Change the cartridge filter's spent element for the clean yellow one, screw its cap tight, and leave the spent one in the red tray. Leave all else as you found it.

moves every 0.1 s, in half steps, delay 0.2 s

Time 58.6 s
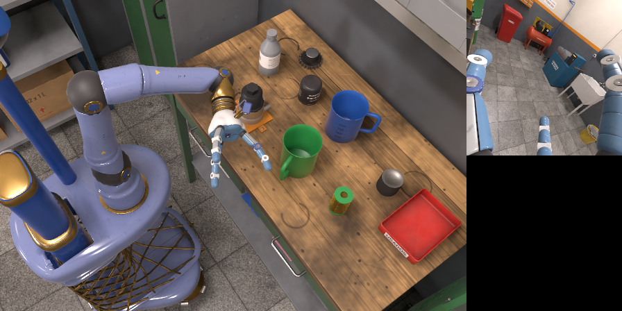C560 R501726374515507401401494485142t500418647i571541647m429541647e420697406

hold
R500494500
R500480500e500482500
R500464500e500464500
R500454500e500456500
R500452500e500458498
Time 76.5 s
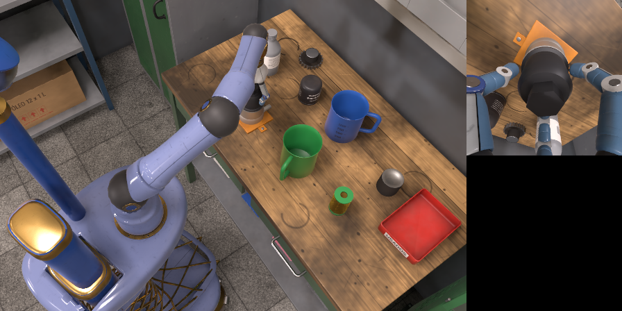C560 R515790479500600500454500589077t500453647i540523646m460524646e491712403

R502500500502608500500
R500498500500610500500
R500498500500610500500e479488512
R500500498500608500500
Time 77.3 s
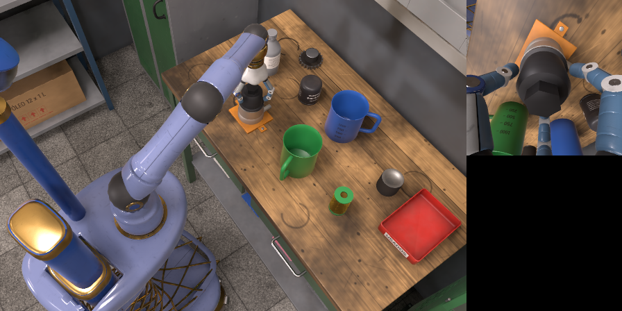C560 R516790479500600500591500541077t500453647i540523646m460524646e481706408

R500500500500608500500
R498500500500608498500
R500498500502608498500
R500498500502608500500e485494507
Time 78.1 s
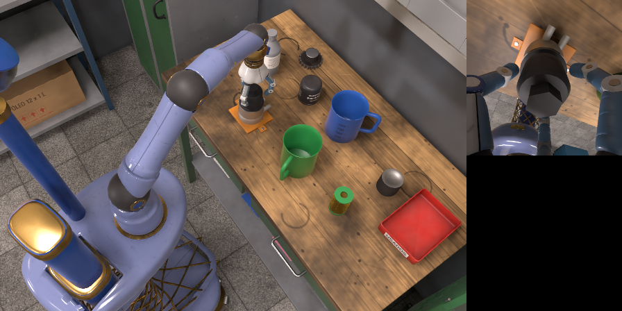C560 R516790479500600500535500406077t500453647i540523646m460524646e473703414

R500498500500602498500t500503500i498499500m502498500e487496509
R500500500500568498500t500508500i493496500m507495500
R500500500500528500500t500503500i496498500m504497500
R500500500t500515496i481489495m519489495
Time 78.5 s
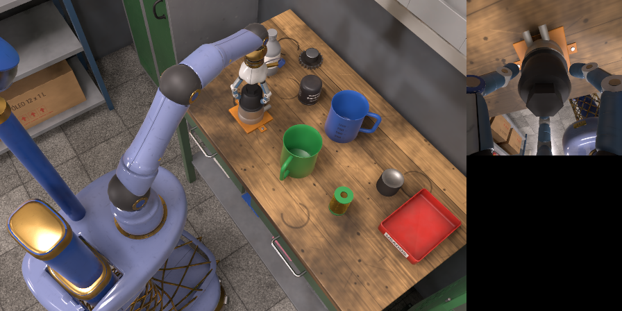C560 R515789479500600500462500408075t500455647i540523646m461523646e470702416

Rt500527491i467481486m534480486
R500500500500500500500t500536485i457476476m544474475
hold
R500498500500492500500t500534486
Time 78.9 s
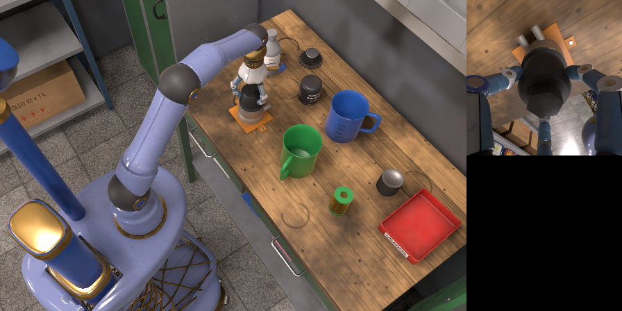C560 R515790479500600500456500410064t500461646i534519646m465521646e470702416

R500498500500456500500
R500498500500414500500
R500498500500394500500
R500498500500392500500
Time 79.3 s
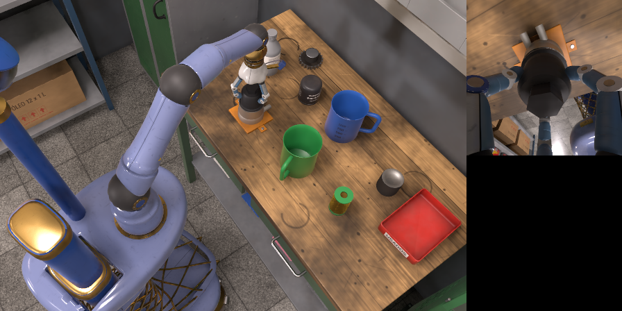C560 R516790479500600500487500401063t500461646i534520646m465521646e471702415

R500498500500390500500
R500498500500390500500e523506482
R502498500500392500500
R502498498500392500500
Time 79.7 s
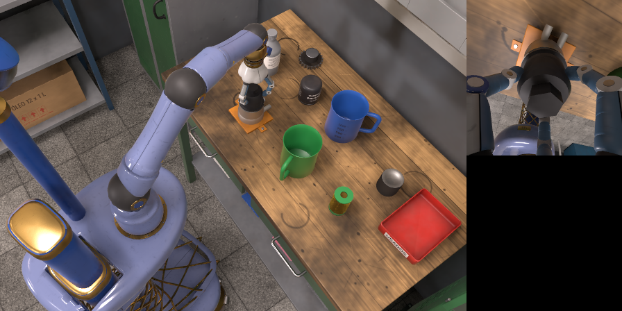C560 R515790479500600500563500423063t500461646i533520646m464521646e475703412

R502498498500390500500
R502500500498392500500
R502500500498392500500e525512486
R502500500500392500500
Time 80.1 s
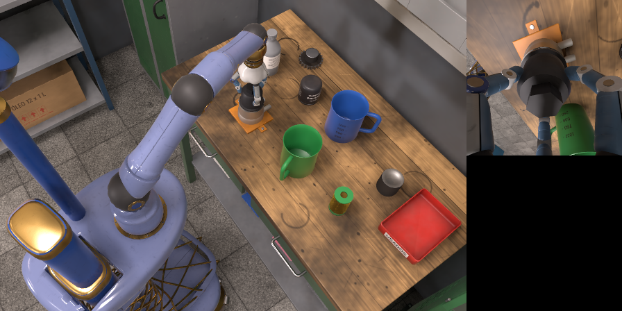C560 R515789479500600500600500493063t500461646i533519646m464521646e479704409

R504500498500392500500
R504500500498392500500
R504500500498390500500e525518488
R504500500500390500500
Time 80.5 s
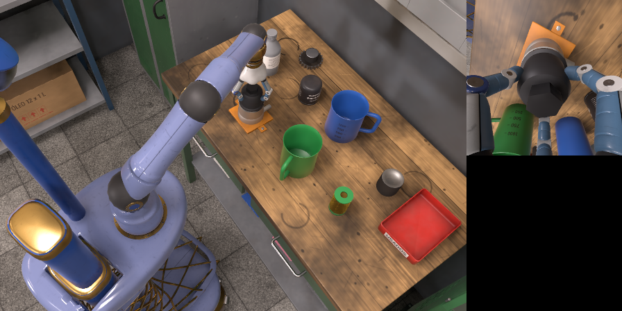C560 R515789479500600500574500567063t500461646i534519646m464521646e483707406

R504500500500392500500
R504500502498392500500
R504500502498390500500e527522490
R504500502500390500500
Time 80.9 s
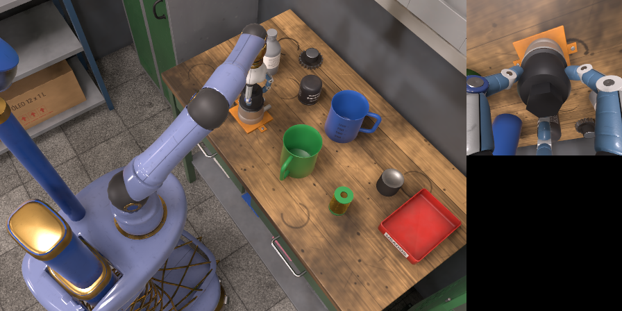C560 R515789478500600500503500600063t500461646i534519646m465521646e488710403

R504500502500392500500
R504500502498392498500
R502500504498392500500e526526494
R502502504500392500500
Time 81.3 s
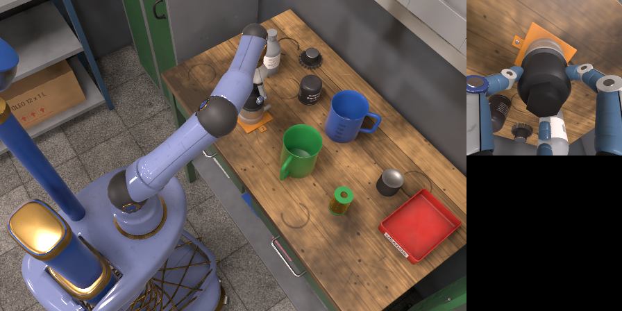C560 R515789478500600500429500570063t500461646i534519646m465521646e493714401

R502502504500390500500
R502502502500390498500e520526496
R502502502500392500500
R500502502498392500500
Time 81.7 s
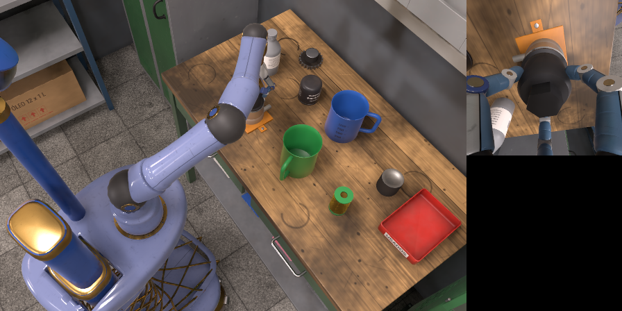C560 R515789478500600500400500496063t500461646i534519646m465522646e498719399

R500502504498392500500e518526499
R500502502500390500500
R500502502500390500500
R500502502500398500500t500526491i467482485m534479484e514526499
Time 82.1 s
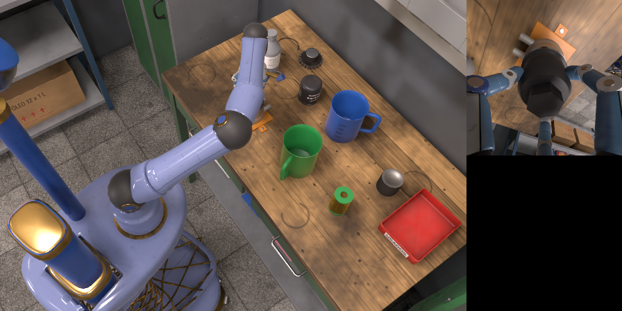C560 R516789478500600500434500425063t500461646i534520646m465521646e502725398

R500502502500434500500t500509498i488493497m513492497
R500502502500470500500t500499500i501500500m500500501
Rt500499500m500501500
Rt500498500i502500500m500501500
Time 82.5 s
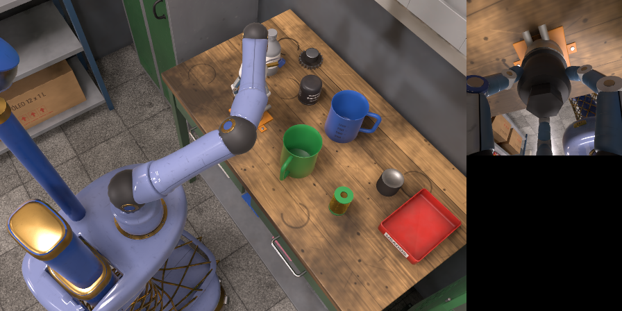C560 R516788479500600500478500402065t500460646i534520646m463521646e503728398

Rt500498500i502500500m500501500
R498502500t500496500i504502500m498501500
Rt500496501i504502501m497501500
R500500500500508500500
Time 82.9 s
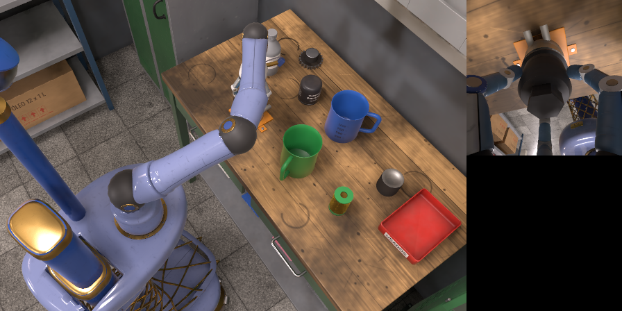C560 R516789479500600500480500402071t500457646i537522646m462524647e504728398

R500498500500546500500m499500500
R500498500500588500500t500499500e490482501
R500500498500608498500m500499500
R500500498500612498500
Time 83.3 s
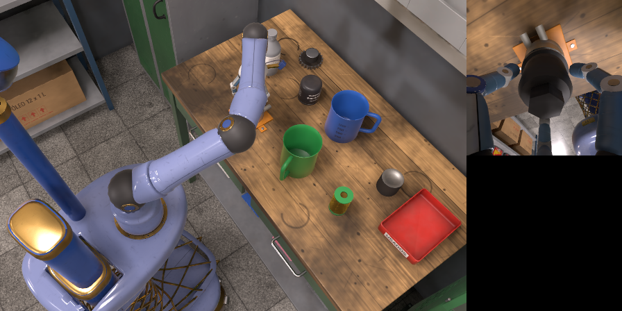C560 R516789479500600500458500409077t500454647i540523647m460524646e503727398

R498498500502612500500e484476503
R500498500502612500500
R502500500500612500500
R500498500500610500500e481478508
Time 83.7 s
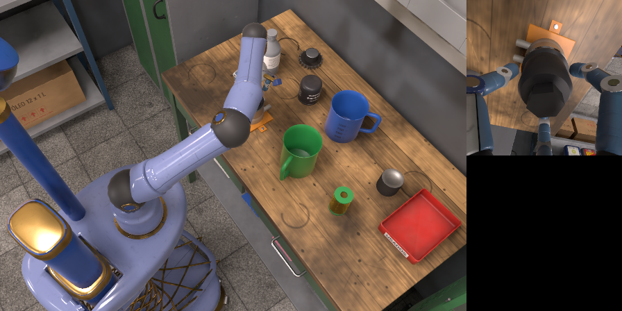C560 R516789479500600500402500481077t500454647i540523647m459523646e499720399

R500498500500610500500
R500500498502612500500
R500500500502612500500
R500498500500612500500e481482510
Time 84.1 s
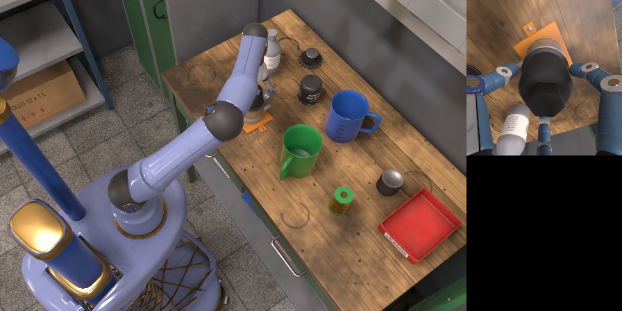C560 R516789479500600500420500559077t500454647i540523647m459523646e494715401

R500498500500612500500
R500498500500612500500
R498498500500612500500
R500500500502612500500e479484510
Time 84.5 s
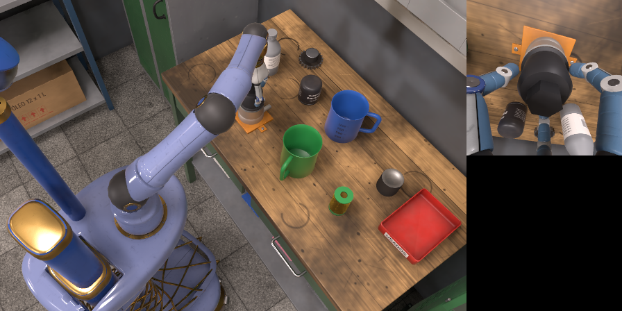C560 R516789479500600500490500600077t500454647i540523647m459523646e489711403

R500500500502612498500
R500498500500612500500
R500498500500610500500
R502500500500612500500e483490509
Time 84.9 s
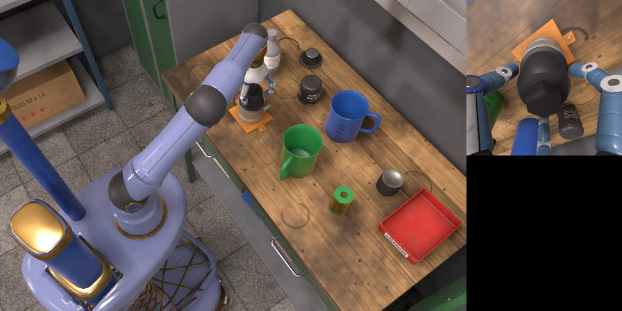C560 R515789479500600500559500581077t500454647i540523647m459523646e485708405

R500498498502610500500
R500498498502610498500
R498498500500612498500
R498500502500612500500
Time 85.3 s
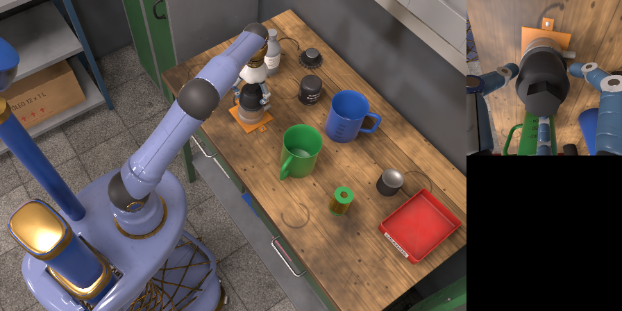C560 R516789479500600500600500500077t500454647i540523647m459523646e479705409

R502500500502612500500e485494509
R500498498502612500500
R500500498500612500500
R500500500500610500500
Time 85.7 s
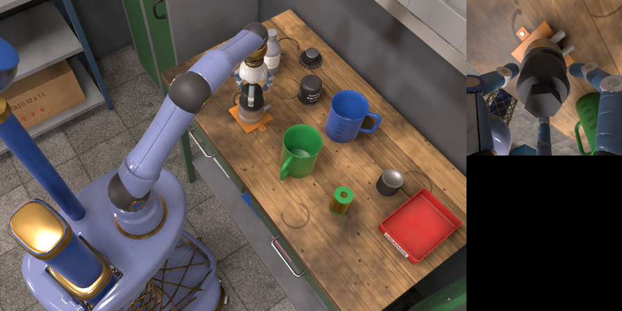C560 R516789479500600500567500426077t500454647i540523647m459523646e475703411

R500498502500610498500
R500498500500604498500t500503500i498499500m503499500
R500500500500570500500t500508500i493496500m507496500e492498505
R500500500500530500500t500503500i496497500m504498500
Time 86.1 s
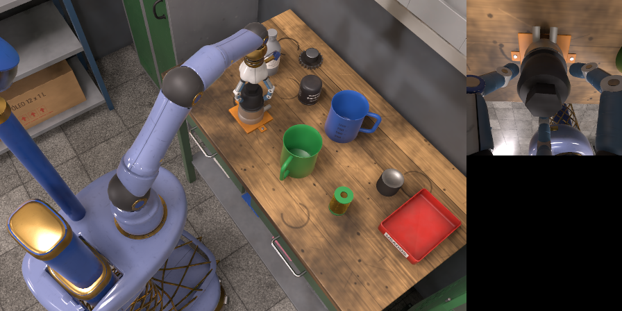C560 R516789479500600500492500400076t500454647i540523647m460523646e471702415

R500500498500508500500t500515497i481489495m519489495
Rt500526491i467481485m534480485
Rt500536485i457476475m544474475
hold
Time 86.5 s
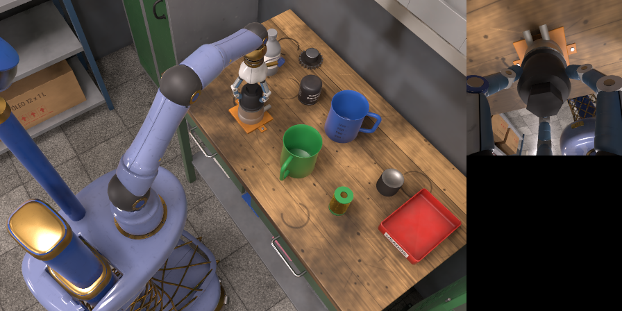C560 R516789479500600500479500402064t500460646i534519646m464521646e471702415

R500498500500496500500t500534486i459477476
R500498500500484500500
R498498498500464500500
R498498498500432500500
R500498498500404500500
